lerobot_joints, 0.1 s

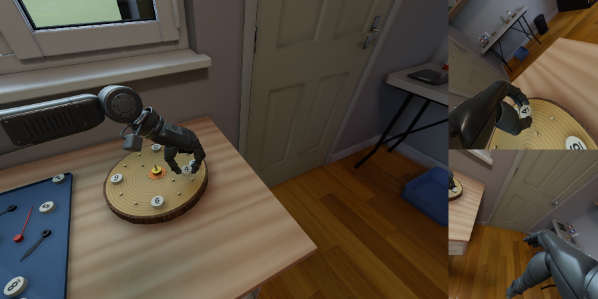R joints 169 81 -89 114 -72 115 -142, 300 -380 361, 0 0 -100, 100 0 0, 96, tips 15 -12 123, 21 106 124, 4 106 125, -13 107 122, -28 104 102. L joints 114 44 -103 93 115 -53 -28, 551 125 80, -1 1 -100, -35 94 2, 24, tips 15 -26 124, 24 -63 126, 6 -66 125, -10 -42 56, -22 -42 51. Torso joints 159. Base. Head 3 29. Camera 186 3 465, 76 5 -65, 5 -100 -1
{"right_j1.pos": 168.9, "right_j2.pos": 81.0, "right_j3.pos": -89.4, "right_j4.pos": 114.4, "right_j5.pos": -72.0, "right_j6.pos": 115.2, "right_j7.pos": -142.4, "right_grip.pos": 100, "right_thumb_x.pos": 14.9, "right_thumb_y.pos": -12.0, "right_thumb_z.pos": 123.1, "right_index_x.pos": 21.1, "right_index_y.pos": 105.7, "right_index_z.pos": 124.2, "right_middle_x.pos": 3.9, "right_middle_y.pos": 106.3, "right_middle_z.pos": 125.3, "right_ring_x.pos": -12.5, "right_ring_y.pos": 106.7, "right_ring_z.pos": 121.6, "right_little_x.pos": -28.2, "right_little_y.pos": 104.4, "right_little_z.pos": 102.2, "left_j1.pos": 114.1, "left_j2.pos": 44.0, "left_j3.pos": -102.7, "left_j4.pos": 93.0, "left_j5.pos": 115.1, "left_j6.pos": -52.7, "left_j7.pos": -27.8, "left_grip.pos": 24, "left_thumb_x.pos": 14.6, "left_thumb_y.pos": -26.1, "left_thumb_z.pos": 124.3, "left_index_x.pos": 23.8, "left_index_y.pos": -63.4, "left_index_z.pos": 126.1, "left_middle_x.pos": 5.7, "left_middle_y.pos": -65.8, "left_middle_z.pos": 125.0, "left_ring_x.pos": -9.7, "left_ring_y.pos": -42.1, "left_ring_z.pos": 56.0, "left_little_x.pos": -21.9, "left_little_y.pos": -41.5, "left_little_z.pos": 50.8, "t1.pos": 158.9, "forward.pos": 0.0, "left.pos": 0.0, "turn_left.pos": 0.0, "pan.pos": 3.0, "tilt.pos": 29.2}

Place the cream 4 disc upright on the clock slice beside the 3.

{"right_j1.pos": 168.9, "right_j2.pos": 81.0, "right_j3.pos": -89.4, "right_j4.pos": 114.5, "right_j5.pos": -71.9, "right_j6.pos": 115.2, "right_j7.pos": -142.3, "right_grip.pos": 100, "right_thumb_x.pos": 14.9, "right_thumb_y.pos": -12.0, "right_thumb_z.pos": 123.1, "right_index_x.pos": 21.1, "right_index_y.pos": 105.6, "right_index_z.pos": 124.3, "right_middle_x.pos": 3.9, "right_middle_y.pos": 106.3, "right_middle_z.pos": 125.3, "right_ring_x.pos": -12.6, "right_ring_y.pos": 106.7, "right_ring_z.pos": 121.6, "right_little_x.pos": -28.2, "right_little_y.pos": 104.3, "right_little_z.pos": 102.2, "left_j1.pos": 110.8, "left_j2.pos": 42.4, "left_j3.pos": -101.4, "left_j4.pos": 91.1, "left_j5.pos": 116.2, "left_j6.pos": -52.6, "left_j7.pos": -33.7, "left_grip.pos": 9, "left_thumb_x.pos": 16.6, "left_thumb_y.pos": -39.8, "left_thumb_z.pos": 120.4, "left_index_x.pos": 22.5, "left_index_y.pos": -55.4, "left_index_z.pos": 124.0, "left_middle_x.pos": 5.6, "left_middle_y.pos": -60.9, "left_middle_z.pos": 123.1, "left_ring_x.pos": -9.8, "left_ring_y.pos": -42.3, "left_ring_z.pos": 55.7, "left_little_x.pos": -21.6, "left_little_y.pos": -41.5, "left_little_z.pos": 50.8, "t1.pos": 159.5, "forward.pos": 0.1, "left.pos": 0.0, "turn_left.pos": 0.0, "pan.pos": 3.0, "tilt.pos": 29.2}
